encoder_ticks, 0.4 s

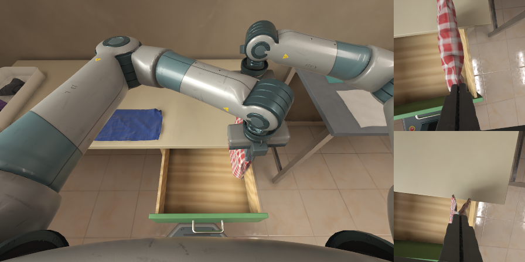R joints 81 37 -80 116 -95 99 -101, 535 -162 1031, 1 -4 -100, -1 -100 4, 2. L joints 84 -4 -89 120 -104 91 -56, 364 -161 1028, 11 -15 -98, -1 -99 15, 2. Torso joints 787. Base. Head 0 55. Camera 128 -2 1501, 57 0 -82, 0 -100 0
2970,2467,1138,3368,962,3179,896,2,3004,1999,1041,3417,860,3085,1408,2,787,0,0,2048,2049,2673

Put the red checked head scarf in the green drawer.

2963,2483,1092,3447,944,3185,963,1,2969,1958,1009,3436,819,3076,1469,0,787,0,0,2048,2051,2673
